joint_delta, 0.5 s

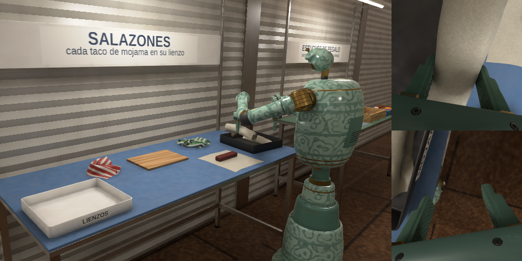R joints 45 25 -29 94 150 162 108, 490 -237 106, 0 -1 -100, 52 -86 0, 64. L joints 66 19 -56 82 111 -138 -83, 520 122 138, 0 0 -100, 10 100 0, 50. Torso joints 403. Base. Camera -805 1794 643, 70 -67 -24, -68 -73 2

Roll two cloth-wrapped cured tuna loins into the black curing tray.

R499500501500500500500500 L522374508367422525467496 B500500500
